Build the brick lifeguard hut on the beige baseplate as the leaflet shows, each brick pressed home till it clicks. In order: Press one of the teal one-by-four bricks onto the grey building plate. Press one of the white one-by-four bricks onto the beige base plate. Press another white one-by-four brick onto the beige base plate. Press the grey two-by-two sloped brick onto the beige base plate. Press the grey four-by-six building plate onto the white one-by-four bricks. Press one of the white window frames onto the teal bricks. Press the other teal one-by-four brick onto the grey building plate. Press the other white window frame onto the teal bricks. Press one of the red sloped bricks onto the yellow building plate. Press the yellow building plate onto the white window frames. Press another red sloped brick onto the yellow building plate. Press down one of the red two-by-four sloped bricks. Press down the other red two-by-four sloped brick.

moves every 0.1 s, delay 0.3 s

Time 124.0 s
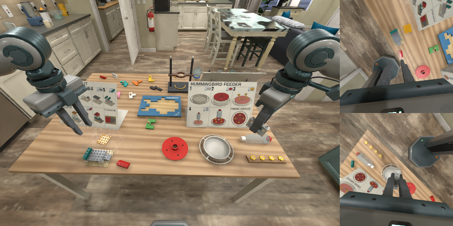C545 R576590323500600500418501443015e652539288 L426589322500600500538500592030e350534286 E500545

hold
B500497496
B501486485
R501500499 B503472469
B504458454
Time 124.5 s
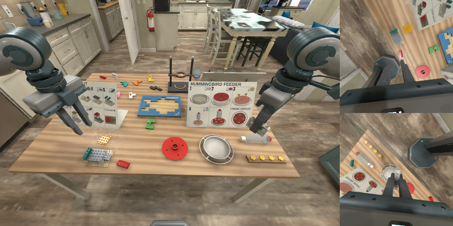C545 R576589323500600500419500442015e652538289 L426589322500600500538500592030e350534286 E500545

B503448443
B503442437
B503441436
B503445439
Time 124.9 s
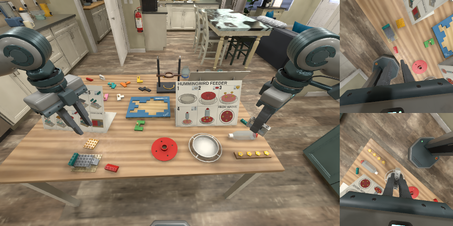C545 R577589323501600500419501441015e655538289 L427590323501600501538499592030e353534287 E500545

B503453447
L496500498500500500500 B502464458
B502477473
B501490487
